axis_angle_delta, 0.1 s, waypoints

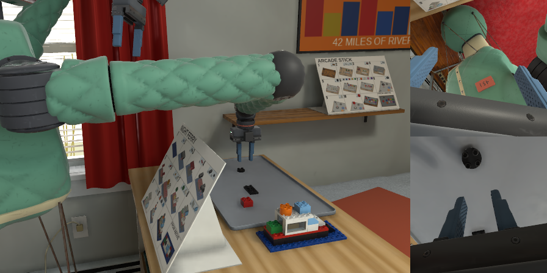R 858 0 875, -1 -1 -100, 92 -38 -1, 35. L 366 -88 1309, -21 -15 -97, -72 -65 26, 110. Base. Camera -42 -1020 1336, 55 79 -27, 82 -58 -2

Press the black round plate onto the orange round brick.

right position: 1.4 3.6 -1.8; rotation: 0.13 -0.20 0.97 2.5
left position: 0.0 0.0 0.0; rotation: 0.09 -0.91 0.40 0.4
base: 0.0 0.0 0.0
